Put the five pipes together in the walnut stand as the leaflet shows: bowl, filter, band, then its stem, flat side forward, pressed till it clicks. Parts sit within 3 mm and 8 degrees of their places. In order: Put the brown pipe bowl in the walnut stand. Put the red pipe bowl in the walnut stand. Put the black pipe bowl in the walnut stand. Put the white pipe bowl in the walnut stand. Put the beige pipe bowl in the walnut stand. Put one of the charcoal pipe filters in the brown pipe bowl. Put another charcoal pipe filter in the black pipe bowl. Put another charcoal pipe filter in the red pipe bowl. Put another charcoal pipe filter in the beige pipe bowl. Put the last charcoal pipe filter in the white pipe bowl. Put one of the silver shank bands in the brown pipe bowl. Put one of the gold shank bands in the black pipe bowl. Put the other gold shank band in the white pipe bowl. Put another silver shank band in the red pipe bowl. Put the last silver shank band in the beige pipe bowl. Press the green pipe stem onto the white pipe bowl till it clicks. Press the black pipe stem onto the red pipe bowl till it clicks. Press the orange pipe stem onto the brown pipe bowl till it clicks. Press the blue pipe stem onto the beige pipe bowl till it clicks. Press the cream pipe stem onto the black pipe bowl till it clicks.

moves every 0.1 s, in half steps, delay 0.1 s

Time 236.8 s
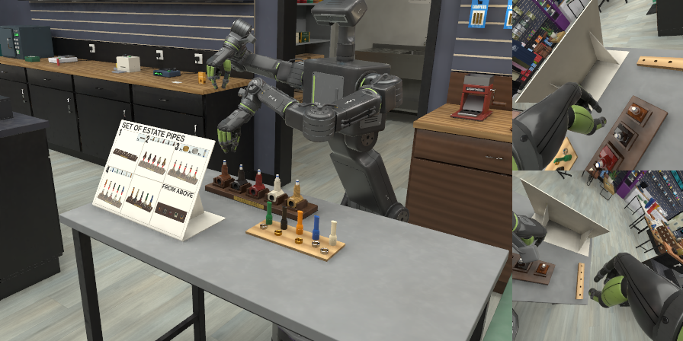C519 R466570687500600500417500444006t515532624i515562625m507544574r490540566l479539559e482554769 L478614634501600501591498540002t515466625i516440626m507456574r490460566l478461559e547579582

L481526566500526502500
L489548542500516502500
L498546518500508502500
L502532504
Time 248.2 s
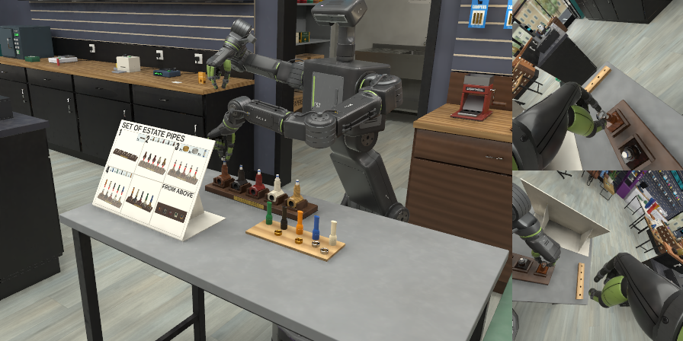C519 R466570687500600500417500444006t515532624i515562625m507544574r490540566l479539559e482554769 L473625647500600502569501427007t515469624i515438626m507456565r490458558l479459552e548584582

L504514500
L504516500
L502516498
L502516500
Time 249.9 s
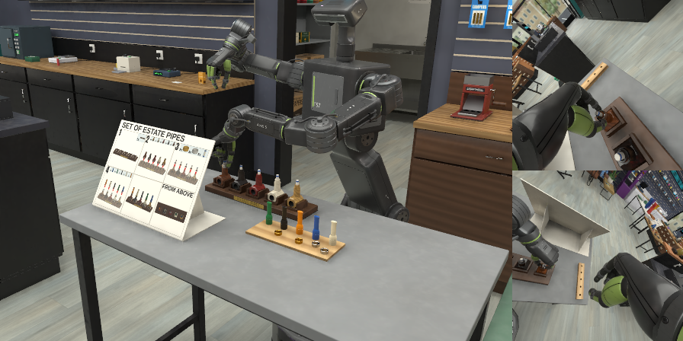C519 R466570687500600500417500444006t515532624i515562625m507544574r490540566l479539559e482554769 L473632647500600501569501427009t515471625i515438626m507456565r490458558l479459552e549587583

Lt500505499i499493499m500500502r500500502l500500502
Lt500504500m500501505r500501504
Lt500501500i500497500m499500504l500502505
Lt500499500m499500504
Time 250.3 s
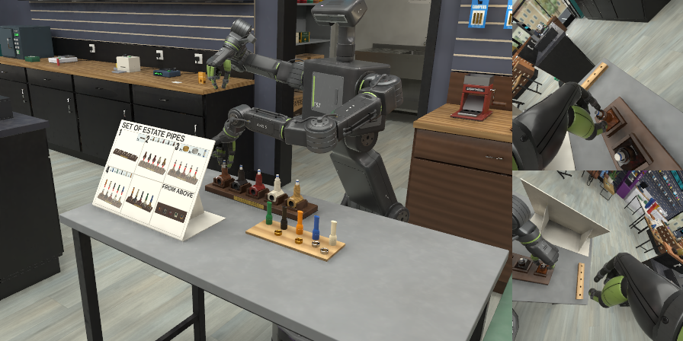C519 R466570687500600500417500444006t515532624i515562625m507544574r490540566l479539559e482554769 L473632647500600501569501427016t515475624i515432625m507456567r490459559l478459554e549587583

Li500501500m499499504r500500502l500500503
Lr500500502l500500502
Lm500500502
Li500501500m500500502r500500502l501501502
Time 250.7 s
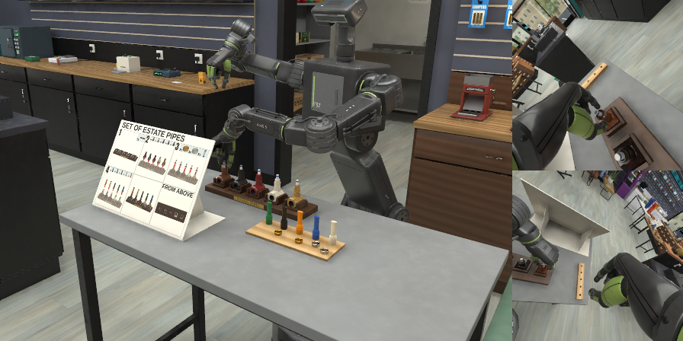C519 R466570687500600500417500444006t515532624i515562625m507544574r490540566l479539559e482554769 L473632647500600501569501427016t515475624i515431626m506456572r490459563l478460558e549587583

Lr500500502
L502484500t500502500i500498500m500500502
L504456500r500500502e494472496
L508436492
L514434478
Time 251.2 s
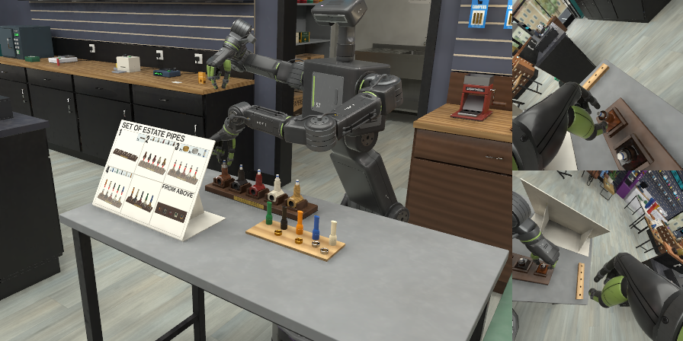C519 R466570687500600500417500444006t515532624i515562625m507544574r490540566l479539559e482554769 L473628647500600502569501427017t515476624i515430626m506456574r490459565l479461560e548585582

L525450456
L535470431500502500500
L544490413
L548506409500502500500
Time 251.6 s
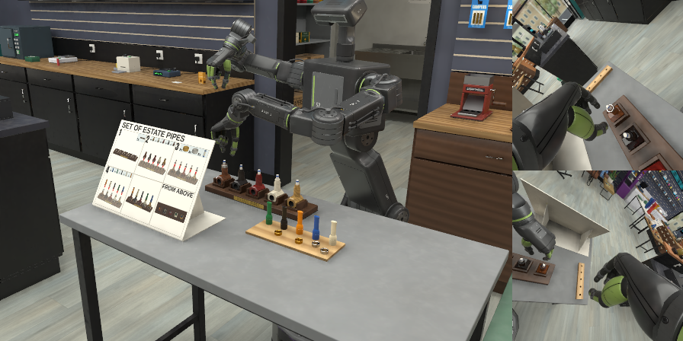C519 R466570687500600500417500444006t515532624i515562625m507544574r490540566l479539559e482554769 L477618638500600501568501427018t515477624i515429626m506456574r490459566l479461560e553580575

L546514411e563506455
L546516411500502500500
L546516413
L546516411498502498500
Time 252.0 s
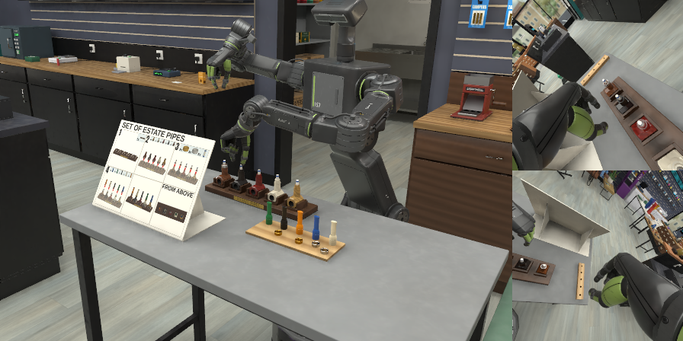C519 R467570687500600500417500444006t515532624i515562625m507544574r490540566l479539559e482554769 L487620618499600501567502426018t515477624i515429626m506456574r490459566l479461560e568582564

L546514411498504498500
L546516409
L546516409
L546516409500502500500e556496483
